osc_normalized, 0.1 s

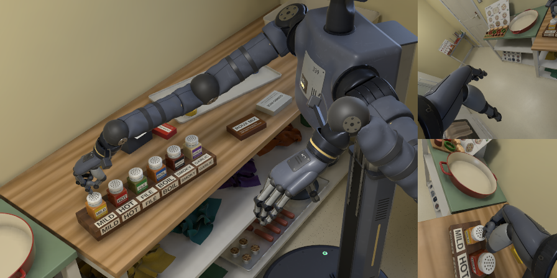R 759 -114 140, 0 0 -100, 96 -27 0, 0, tips 25 47 83, 17 51 126, 6 43 79, -10 40 72, -23 39 65. L 373 440 463, 0 0 -100, -100 0 0, 96, tips 15 12 123, 21 -106 124, 4 -106 125, -13 -107 122, -28 -104 102. Base. Camera 692 1162 1238, -18 -77 -61, -96 28 -6

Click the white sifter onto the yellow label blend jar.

[0.000, -0.002, 0.000, 0.000, 0.000, 0.000, 1.00, -0.008, -0.006, -0.010, 0.000, 0.000, 0.000, -0.001, 0.001, -0.012, 0.000, 0.001, -0.013, -0.003, 0.000, -0.014, 0.000, 0.000, 0.000, 0.000, 0.000, 0.000, -1.00, 0.000, 0.000, 0.000, 0.000, 0.000, 0.000, 0.000, 0.000, 0.000, 0.000, 0.000, 0.000, 0.000, 0.000, 0.000, 0.000, 0.000, 0.000]
